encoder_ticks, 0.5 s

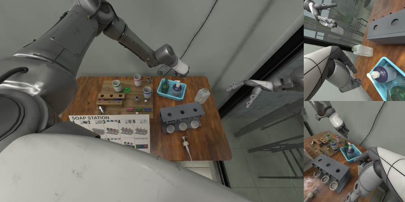R joints 41 54 -37 85 105 -72 -11, 618 -262 300, -47 33 -82, 68 73 -10, 104, tips 9 -10 133, 25 112 135, 6 113 135, -11 113 131. L joints 85 40 -123 84 -3 -1 58, 709 70 256, 48 10 -87, -2 99 10, 8, tips 16 -34 134, 17 -68 135, 7 -47 80, -11 -44 71. Torso joints 912. Base. Head 22 58. Camera 121 24 846, 49 20 -85, 37 -93 0
2519,2657,1623,3013,3246,1232,1924,104,9,-10,133,25,112,135,6,113,135,-11,113,131,3021,2506,649,3007,2015,2033,2707,8,16,-34,134,17,-68,135,7,-47,80,-11,-44,71,912,0,0,2048,2297,2709

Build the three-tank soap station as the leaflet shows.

2518,2655,1622,3011,3244,1233,1922,104,9,-10,133,25,112,135,7,113,135,-11,113,131,3059,2537,556,2973,1924,2280,2655,8,15,-33,134,17,-67,135,6,-48,80,-11,-44,71,914,0,0,2048,2296,2709
